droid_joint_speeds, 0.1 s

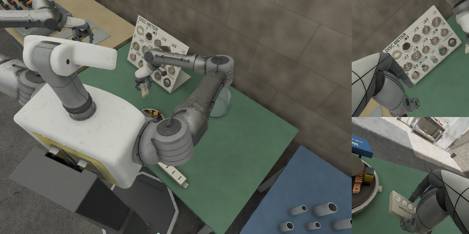R joints 78 23 -85 93 109 -51 -55, 505 123 124, 1 1 -100, -60 80 1, 21, tips 14 25 134, 16 76 135, 7 48 68, -11 47 60. L joints 68 107 -78 127 94 -35 7, 526 440 314, 0 0 -100, -87 50 0, 12, tips 15 -31 134, 16 -71 135, 7 -47 80, -11 -43 71. Torso joints 868. Base. Camera -140 -338 1044, 50 21 -84, 39 -92 1

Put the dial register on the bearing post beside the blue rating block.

[0.04, 0.28, 0.10, 0.59, 0.12, -0.33, -0.32, 0.95, 0.000, 0.000, 0.000, 0.000, 0.000, 0.000, 0.000, 0.000, 0.000, 0.000, 0.000, 0.000, 0.00, 0.00, 0.00, 0.00, 0.01, 0.00, -0.01, 0.89, 0.000, 0.000, 0.000, 0.000, 0.000, 0.000, 0.000, 0.000, 0.000, 0.000, 0.000, 0.000, 0.000, 0.000, 0.000, 0.00]
